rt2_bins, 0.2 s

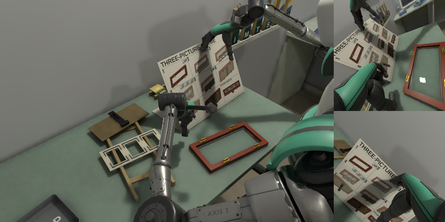R 490 -312 235, 0 1 -100, 100 0 0, 96, tips 15 -12 123, 21 106 124, 4 106 125, -12 107 122, -28 104 102. L 434 -34 95, -7 -7 -100, -35 94 -4, 27, tips 16 -17 107, 16 -75 109, 6 -44 74, -10 -40 66, -21 -39 60. Base. Camera 102 569 743, 44 -63 -64, -82 -58 0

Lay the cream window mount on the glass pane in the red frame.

0 128 128 128 128 128 128 0 128 128 128 128 128 128 128 128 128 128 128 128 128 128 128 159 151 126 131 123 82 195 128 124 126 129 133 125 128 129 128 128 129 128 128 128 127 128 128 128
